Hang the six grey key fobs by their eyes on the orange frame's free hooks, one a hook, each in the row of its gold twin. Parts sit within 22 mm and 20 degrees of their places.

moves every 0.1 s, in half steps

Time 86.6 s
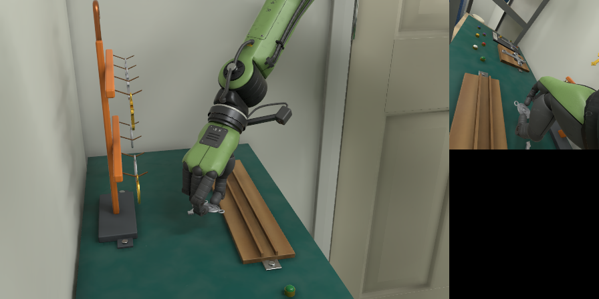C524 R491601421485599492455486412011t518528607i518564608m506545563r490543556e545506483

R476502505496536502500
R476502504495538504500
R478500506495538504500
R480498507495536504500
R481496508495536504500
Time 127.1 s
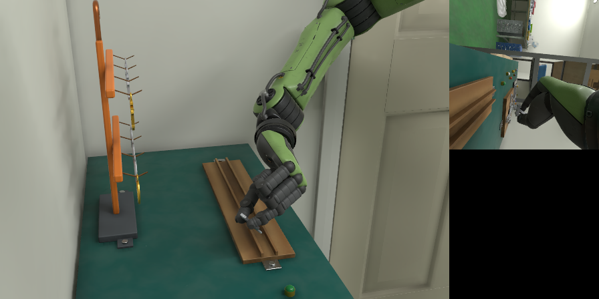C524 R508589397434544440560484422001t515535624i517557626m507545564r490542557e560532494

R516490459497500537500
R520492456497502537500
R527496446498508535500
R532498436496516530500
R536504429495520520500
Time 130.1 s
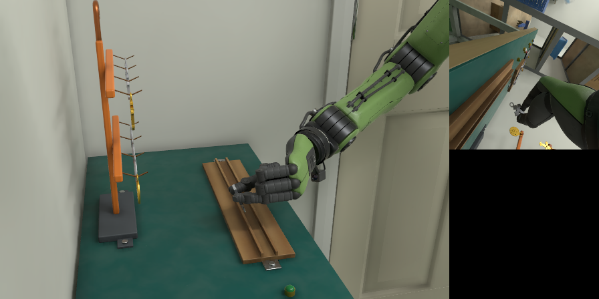C524 R504590416404519481519497402001t515535625i517557626m507545564r490542557e595562500

R501500494
hold
hold
hold
hold
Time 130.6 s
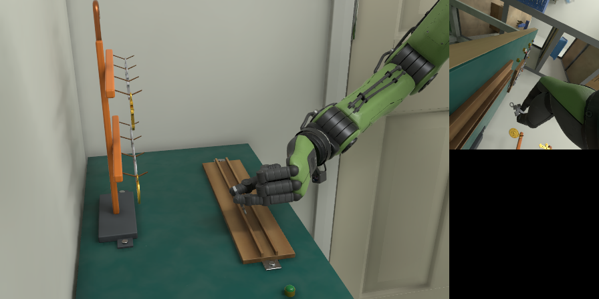C524 R505590415404519481519497402001t515535625i517557626m507545564r490542557e595562499

hold
hold
hold
hold
hold
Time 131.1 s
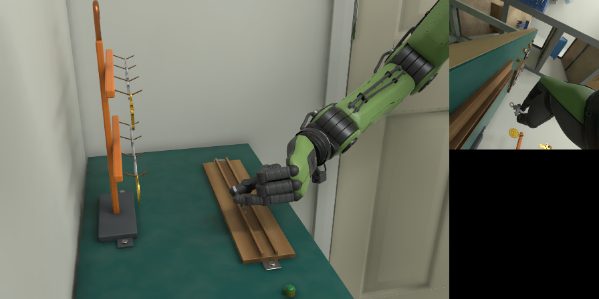C524 R505590415404519481519497402001t515535625i517557626m507545564r490542557e595562499

hold
R502510498500502500500
R503520496
R503526496
R502524498500500502500
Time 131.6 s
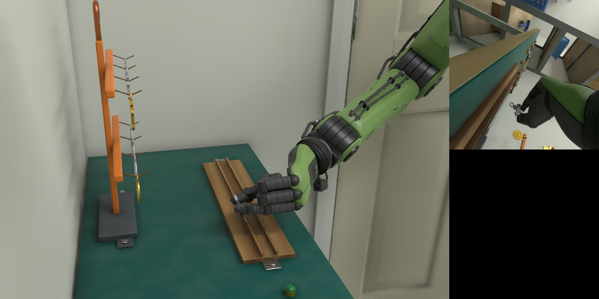C524 R505594414403518482518497402001t515535625i517557626m507545564r490542557e596564497

R500514500
R500504500500500500500
hold
hold
hold
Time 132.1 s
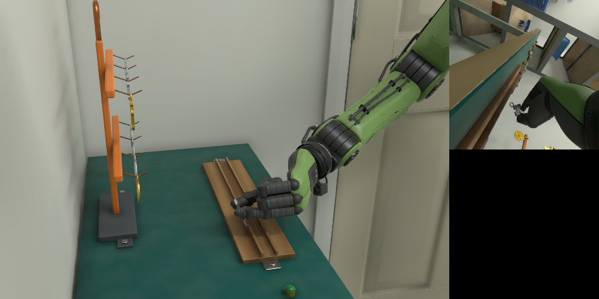C524 R505595414403518482518497402001t515535625i517557626m507545564r490542557e597565496

hold
hold
hold
R502508500t501508497i500492497
R502514502t501507498i500493498m500500501r500500501
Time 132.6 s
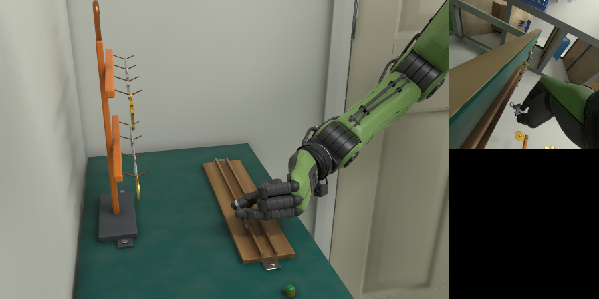C524 R505596415403518482518497402001t515535625i516557626m507545564r490542557e597565496

R506514501t501506498i500494498m500500502r500500502
R510510502t501505499i501495499m500500503r500499502
R511506504500496502500r500499502
R511500504499496504500m500499502r500499502
R509498504499496504500i501494498
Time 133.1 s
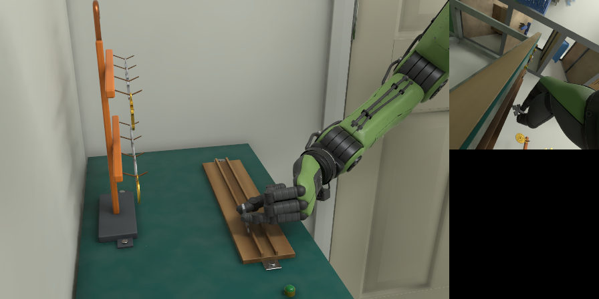C524 R508598415403516480520497402001t516535625i516558626m507544567r490541560e599566496

R510498502499496506500
R512500502501496506500
R512502502501496504500
R510502502499496504500
R509502504499496506500
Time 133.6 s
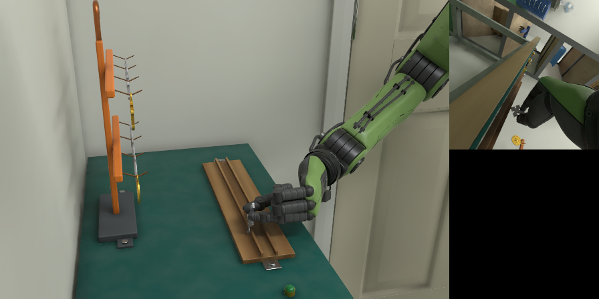C524 R511598416404511476524498403001t516534625i516557626m507544567r490541560e600565498

R509504504499496506500
R508504501
hold
hold
hold
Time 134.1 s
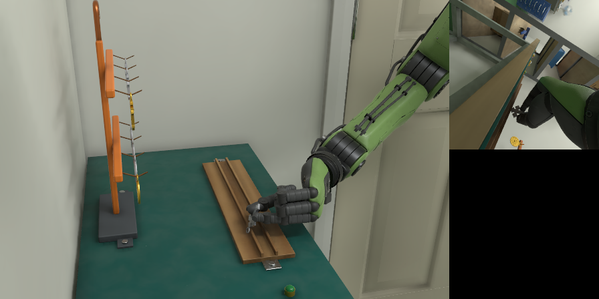C524 R512598416404509475525498403001t516534625i516557626m507544567r490541560e601565498

hold
hold
hold
hold
Rt500503499i500497499
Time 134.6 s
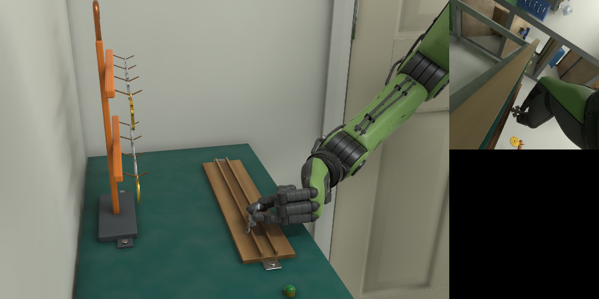C524 R512598416404509475525498403001t516534625i516557626m507544567r490541560e601565498

Rt500501500i500499500
Rt500499500i500501500
Rt500497500i500503500
Rt500496500i500504500
Rt500495500i499506500m500500501r500500501
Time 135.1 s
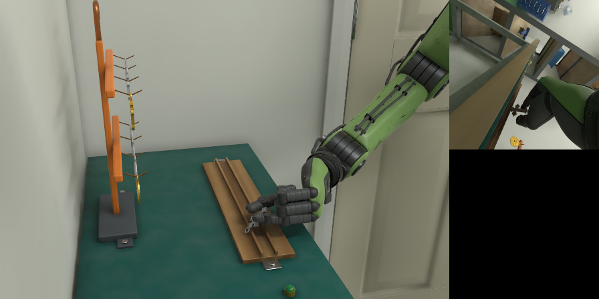C524 R512598416404509475525498403006t515531625i516561626m507544567r490541560e601565498

Rt500497500m500499503r500499503
Rt500499499m500500505r500499504
Ri500501499m499500505r500499504
Rm499500502r500500503
Rt500501500i500499500m500500502
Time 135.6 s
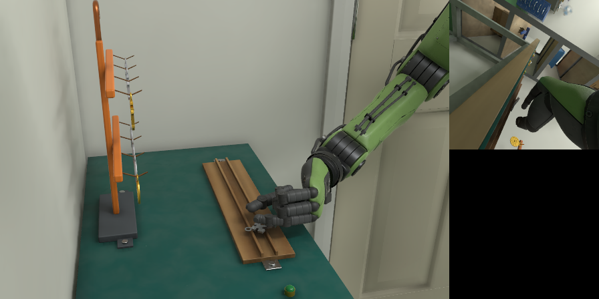C524 R512598416404509475525498403009t515529624i516564625m506543573r490540565e601565498

Rr500500501
hold
hold
hold
hold
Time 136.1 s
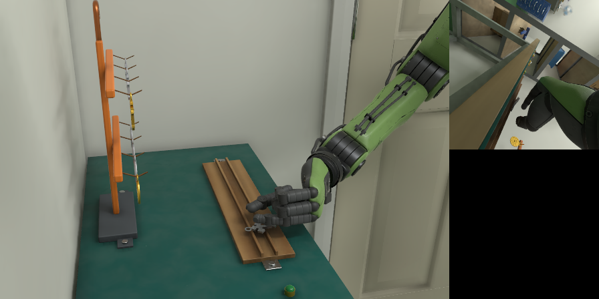C524 R512598416404509475525498403008t516530624i515564626m507543574r490540566e601565498

hold
hold
hold
hold
hold
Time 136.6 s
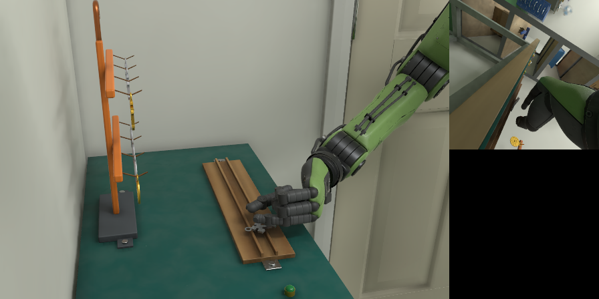C524 R512598416404509475525498403008t516530624i515564626m507543574r490540566e601565498

hold
R500496500
R500484500e500484500
R500468500e500466500
R502454500500500502500e500456502
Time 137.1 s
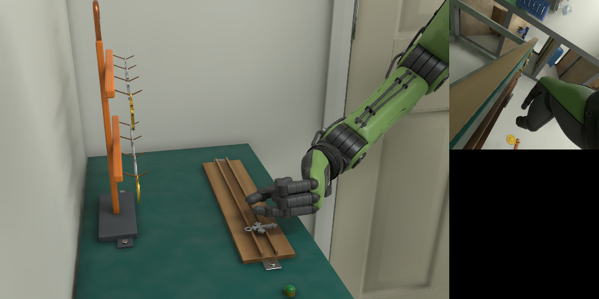C524 R512593416404509475525498403008t516530624i515564626m507543574r490540566e601562498

R502446500e497452506
R502446502e497450506
R500454502e499454504
R500462500e503458496
R500478500e503472493
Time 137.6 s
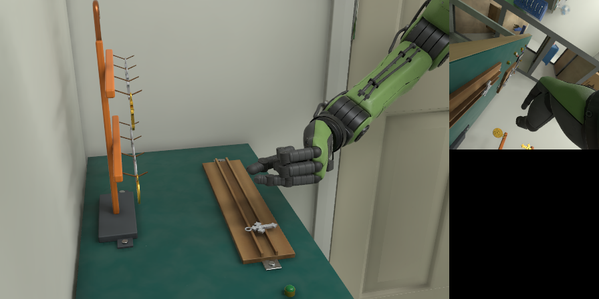C524 R512581416404509474525498403008t516530624i515564626m507543574r490540566e601549499

hold
hold
hold
R500498498
hold
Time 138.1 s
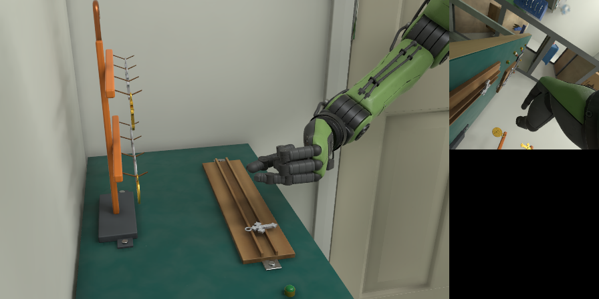C524 R512581416404509475525498403008t516530624i515564626m507543574r490540566e601548498

hold
hold
hold
hold
hold
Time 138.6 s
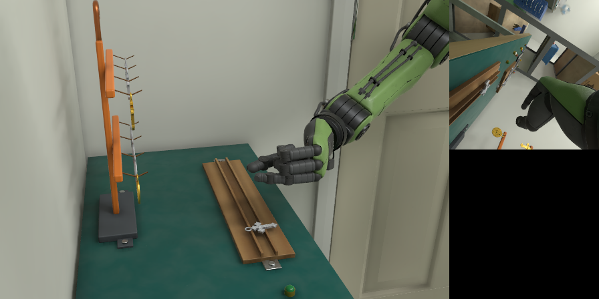C524 R512581416404509475525498403008t516530624i515564626m507543574r490540566e601548498

hold
hold
Rt499498500i499502500
Rt499490502i499512502
Rt499475502i499527501
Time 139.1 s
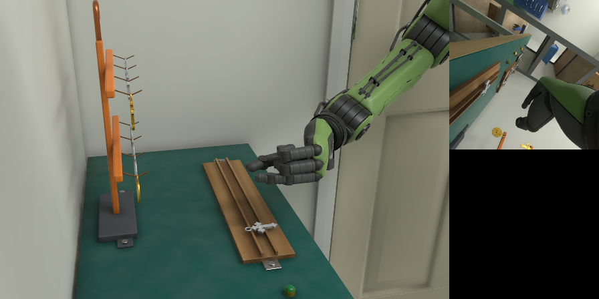C524 R512581416404509475525498403017t515525625i514570627m507543574r490540566e601548498

Rt500466500i499533499
Rt501467497i501530496
hold
hold
Rt500497499
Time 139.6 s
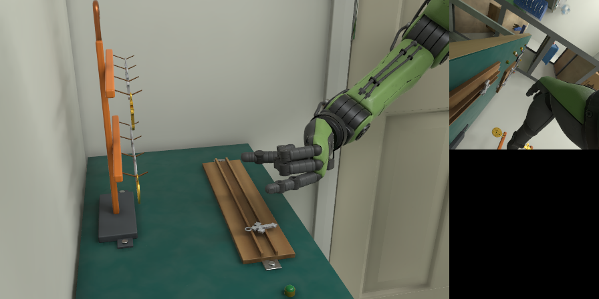C524 R512581416404509475525498403071t515488623i515605624m507543574r490540566e601548498

hold
hold
R500502502500502492500t500505501i500496501
R497504506499504485500t500514501i500485501
R497506507498506479500t500516499i500483497
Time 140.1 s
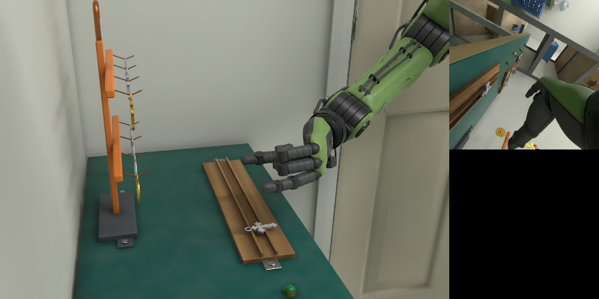C524 R511582417404515476523495403057t516497624i515595625m507543574r490540566e601547499

R496508509497510473500t500513496i500486494
R496510511496512469500t500510490i501487483
R495510513496516467500t500511484i501489486
R495510513494518466500t500511486i501490490
R495508513494518468500t501512491i501490497
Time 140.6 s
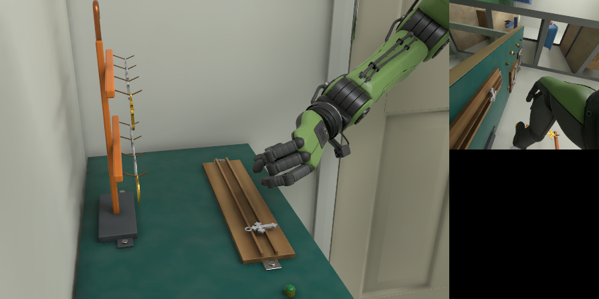C524 R510586421410543488507486401028t516516608i516575608m507543574r490540566e599545501

R495508513492520468500t501511497i501488500
R495508513491522470500t502512499i501493500
R495508513491522472500i501495500
R495508513491524472500i500497500
R495506513491524474500t499494500i501496499
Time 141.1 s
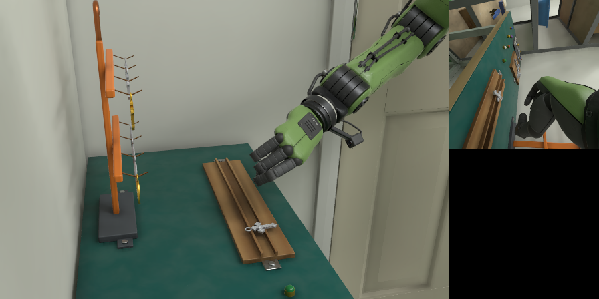C524 R510588425423563499485480403010t518529606i518565608m507543574r490540566e597544502

R497506514491526474500t499496500i500499500
R497508516490526476500t500501500
R497506516490528476500t500503500
R495506515490528478500t501504500
R495506513492528480500t500501499i500498499
